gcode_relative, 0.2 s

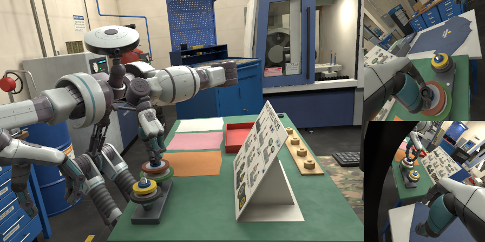R 583 -656 226, 0 -1 -100, 32 95 -1, 58, tips 21 18 154, 30 97 155, 6 97 155. L 506 -222 143, 0 0 -100, -92 40 0, 18, tips 20 -30 153, 23 -82 155, 9 -55 86. Base. Camera 1184 -946 546, -57 77 -28, 82 57 -11

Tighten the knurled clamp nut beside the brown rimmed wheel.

T1 G91 G1 X0.0 Y0.0 Z0.0 A0.0 B0.0 C0.0 S58.8
T2 G91 G1 X0.0 Y0.0 Z0.0 A0.0 B0.0 C0.0 S2.5
T2 M100 (thumb) -2.7 -1.7 0.0
T2 M100 (index) 3.1 1.2 -0.2
